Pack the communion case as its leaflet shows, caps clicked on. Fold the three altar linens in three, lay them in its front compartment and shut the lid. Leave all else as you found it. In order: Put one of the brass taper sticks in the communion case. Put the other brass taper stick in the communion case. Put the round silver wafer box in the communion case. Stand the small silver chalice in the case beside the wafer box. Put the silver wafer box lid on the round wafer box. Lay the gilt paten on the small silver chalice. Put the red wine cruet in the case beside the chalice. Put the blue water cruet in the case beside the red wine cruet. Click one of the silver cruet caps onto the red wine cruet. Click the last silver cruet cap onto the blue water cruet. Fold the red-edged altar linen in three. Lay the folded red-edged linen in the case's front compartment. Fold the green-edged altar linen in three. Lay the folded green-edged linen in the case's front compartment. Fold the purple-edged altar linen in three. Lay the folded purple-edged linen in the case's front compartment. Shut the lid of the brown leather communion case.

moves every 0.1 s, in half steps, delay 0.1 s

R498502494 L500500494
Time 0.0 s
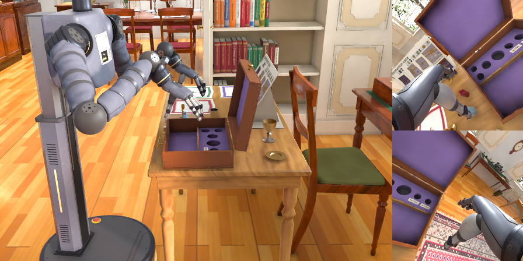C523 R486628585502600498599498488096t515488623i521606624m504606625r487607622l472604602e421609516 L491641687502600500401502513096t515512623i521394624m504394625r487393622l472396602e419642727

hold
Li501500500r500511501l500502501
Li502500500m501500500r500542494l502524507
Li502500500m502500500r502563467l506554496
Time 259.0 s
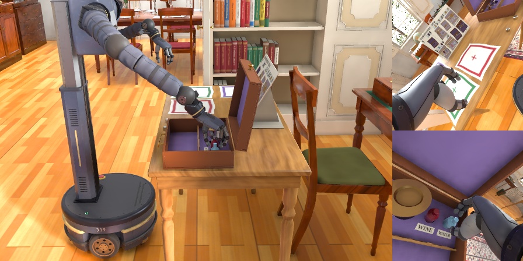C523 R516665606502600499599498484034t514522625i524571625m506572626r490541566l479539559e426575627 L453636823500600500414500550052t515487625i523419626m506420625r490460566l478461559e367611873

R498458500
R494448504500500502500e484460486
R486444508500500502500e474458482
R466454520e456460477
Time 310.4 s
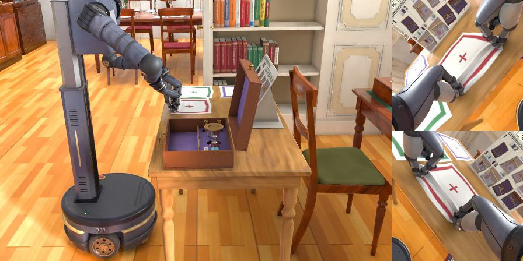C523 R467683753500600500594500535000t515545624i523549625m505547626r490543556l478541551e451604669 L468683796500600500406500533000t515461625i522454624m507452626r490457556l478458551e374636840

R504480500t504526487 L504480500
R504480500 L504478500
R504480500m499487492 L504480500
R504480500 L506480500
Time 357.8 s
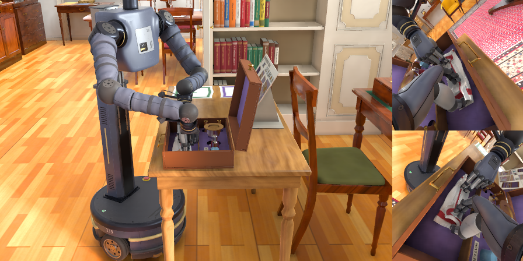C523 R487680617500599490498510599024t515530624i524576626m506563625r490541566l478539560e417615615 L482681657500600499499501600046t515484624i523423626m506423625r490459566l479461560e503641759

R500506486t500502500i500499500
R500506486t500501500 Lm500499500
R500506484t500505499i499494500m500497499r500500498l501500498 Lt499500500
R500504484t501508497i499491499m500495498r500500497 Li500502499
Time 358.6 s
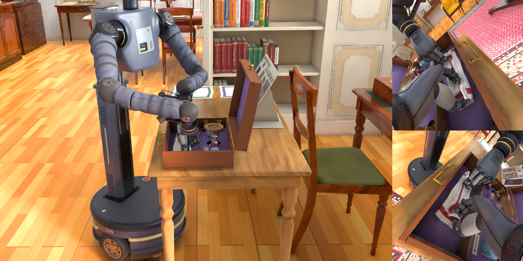C523 R487680612500599488499512599012t516539621i523575625m506558625r490541562l479540556e419615615 L482681657500600499499501600047t515484624i524423625m506421625r490459566l479461560e502641759

R500504486t500501500r500500497l500500498 Li500502500
R500502488498500500500t500502500i500497500m500498500l500500498 Lm500502500
R500502490r500501497l500501498 Lm500503500
Rt500502500i500497500m500498500l500501498 Li500501500
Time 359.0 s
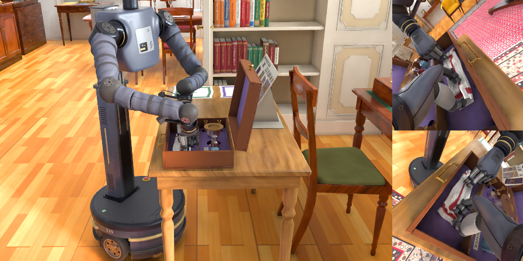C523 R487680610500599487499513599007t516541622i524571625m506555624r490541559l479540554e419614615 L482681657500600499499501600045t515483624i524424625m506422625r490459566l479461560e502641759

Rt500503499i499496499m499497499r500501498l500501498
Rr500501498
Rl500501499 Li500501500
Ri500498500r500501499 Li500500501
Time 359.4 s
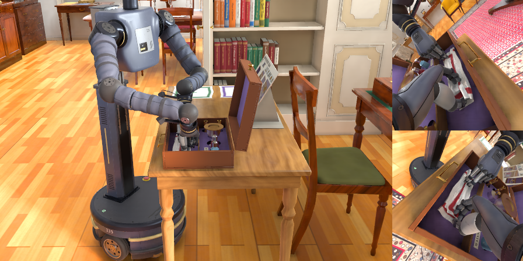C523 R487681609500599487499513599003t517543621i523568624m506554624r490542556l478541551e419614615 L482681657500600499499501600045t515483624i524424625m506423625r490459566l479461560e503641759

Li500499500
Rt499500500 Lm499503500
R500498498t499494502i500500501m501504501r500499502l500499501 L500504502
R500496498t499485503i501501501m501512502r500498506l501498505 L500500502
R502494500t499482503i501502501m501515502r500498509 L500498502m500501500
R502494502 L500496502
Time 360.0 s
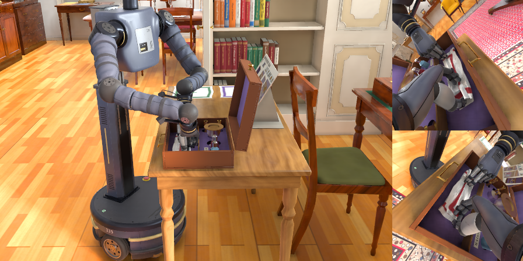C523 R487680609500599487499513599016t516534624i524568625m506561625r490541560l478540554e419614615 L482681657500600500499500600044t515483624i524424625m506425625r490459566l479461560e503641759

Ri500501500m500505500r500500504l500500502 Lm501499500
Lm501498500
Rl500500502
Lm500499500
R500498500t500497500i500503500m500503500l500500502 L500498500t500499500i500501500m500501500
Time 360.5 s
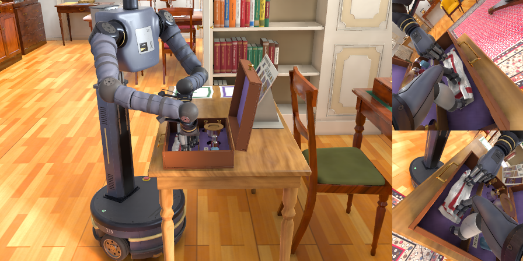C523 R487680609500599487499513599030t515524625i524569626m507569625r490540566l478540558e419614615 L482681657500600500498500600045t515483624i524424625m507423625r490459566l479461560e503641759

R500492500 L500492500t500495500i500502500m500503500l500500499
R500484500 L500484500t501491499i500504500m500505499r500500497l500500498
R500474500l501499501 L500472500t501489498i499505499m500505498l501500497
R498462502 L500460500t500501500i500501500m500501500r500500501l500500501
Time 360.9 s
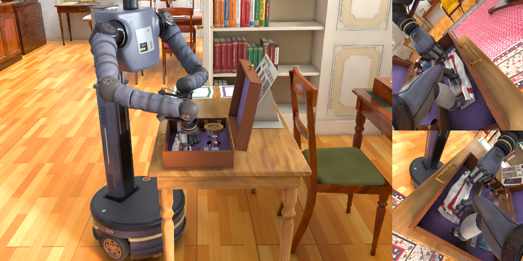C523 R487676609500599487499513599035t515522625i524572626m507572625r490540566l478539559e418613614 L482677657500600500498500600032t516475623i524428625m507428624r490459563l479461558e504640758

R498450504 L500450500t499504501i500500501l500500502
R500442504 L500442500m500499501
R500440506 L500440500i500501500
R500444508 L500444500
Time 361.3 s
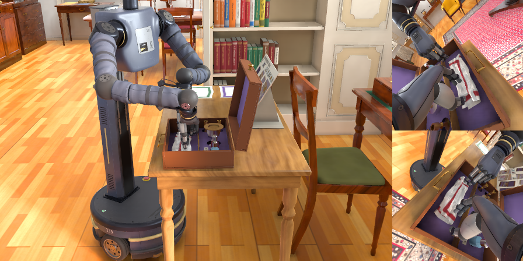C523 R487664610500599486499514599035t515521625i524572626m507572625r490540566l479539560e416609612 L482665657500600500498500600036t515479624i523428626m507427625r490460566l479461560e506637756

R500452510 L500452500
R500462510502504500500 L500462502
R500474512502514500500 L500476506
R498482518504524498500 L504484518
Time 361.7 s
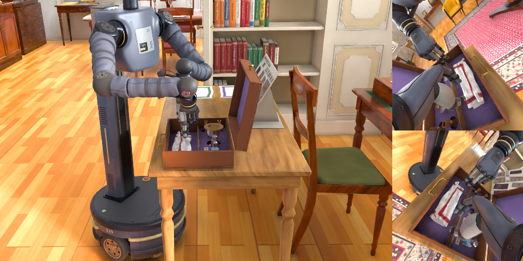C523 R487655612500599487503513599035t515521625i524572626m507572625r490540566l479539560e415607611 L482657658500600500498500600036t515479624i523428625m507427625r490459566l479461560e508634754

R494486526506532498500 L508488536
R490486534506536498500e456496493 L513490554
R491488542506536498500e452492493 L517492568
R491490546506536498500e452496497 L521494580
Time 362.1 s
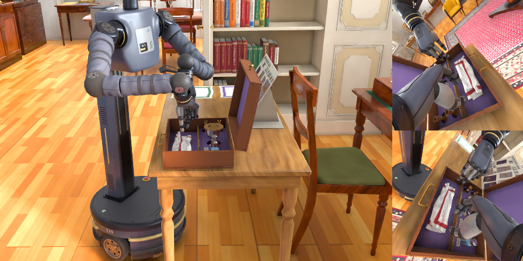C523 R485653620498600491529509595035t515521625i524572626m507572625r490540566l479539560e406606609 L485654668500600499498501600036t515479624i523428625m507427625r490459566l479461560e512635763

R491490550506536496500 L523494588
R491492552508536496500 L525494592
R491494554508536498500 L525496592
R495496554506538498500 L527498588
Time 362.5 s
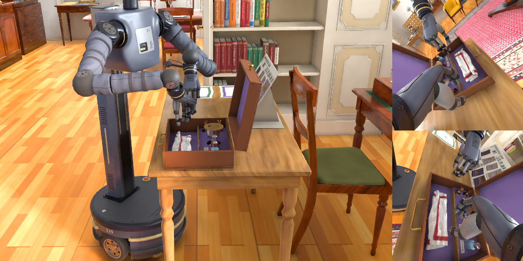C523 R483651631499600497554503584035t515521625i524572626m507572625r490540566l479539560e396605609 L491653688500600499498501600036t515479624i523428625m507427625r490459566l479461560e516635783

R499496554506538498500 L527500580e513480588
R503498552506536498500 L527500570
R505500552504536498500 L529500562
R507500552502538498500 L535502556500498500500
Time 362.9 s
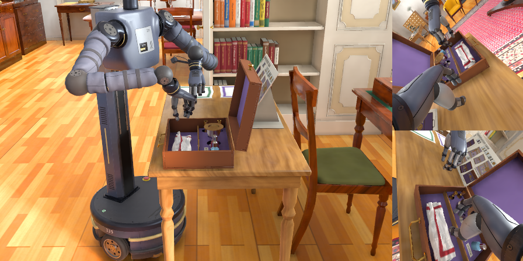C523 R484650643500600500575500566035t515521625i524572626m507572625r490540566l479539560e390605610 L497653704500600499498501600036t515479624i523428625m507427625r490459566l479461560e517631802

R509500552500538500500 L543506551500496500500
R509502556500538502500 L551508549502496500500
R509504558500538500500 L559510549502496500500
R511504558500538500500 L561510547500496500500
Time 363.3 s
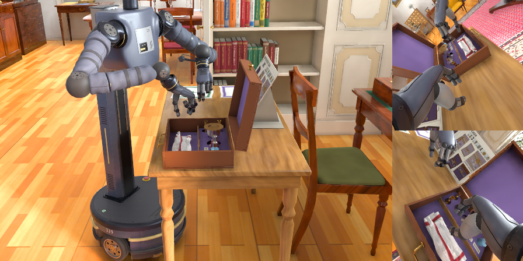C523 R486651655500600500591500541035t515521625i524572626m507572625r490540566l479539560e392609611 L508655715500600500495500600036t515479624i523428625m507427625r490459566l479461560e517624817

R511502558500540500500 L559510545
R509502560500540500500 L559510541500498500500
R509504560500538500500 L556510539500496500500
R511504560500538500500 L550508535500496500500
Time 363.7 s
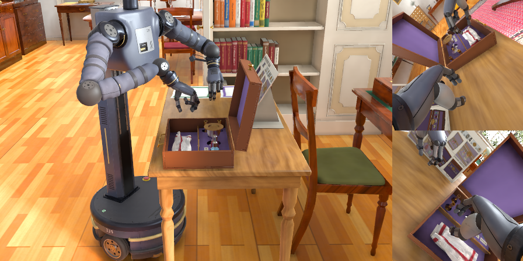C523 R488652668500600500599500513035t515521625i524572626m507572625r490540566l479539560e402620616 L520657725500600500493500600036t515479624i523428625m507427625r490459566l479461560e515616828

R511504560500538500500 L542506533500496500500
R511504562500538500500 L534506530
R511504560500538500500 L522504528500498500500
R509504560498538500500 L510502524500498500500
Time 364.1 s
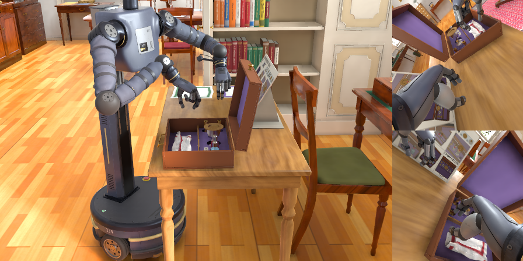C523 R490652681500600501599500484035t515521625i524572626m507572625r490540566l479539560e416633628 L528658731500600500491501600036t515479624i523428625m507427625r490459566l479461560e514611834

R505506562498538500500e571544571 L504500520
R503506558500534500500 L504500518
R501504542500524502500 L502500512
R498504530500516502500 L500500508
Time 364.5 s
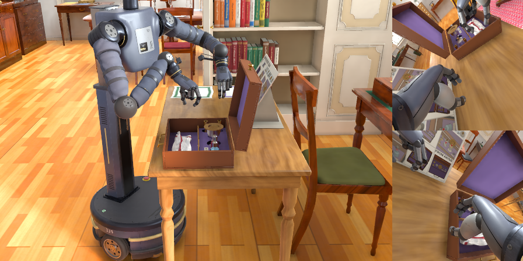C523 R491653693500600501592500460035t515521625i524572626m507572625r490540566l479539560e429641642 L529658735500600499491501600036t515479624i523428625m507427625r490459566l479461560e512609837

R500504528500514500500e534500524 L500498506
R500502534500514500500e576442477 L500498506
R498502534500516500500e617382451 L500500508
R498506532500522502500e630360468 L500502510
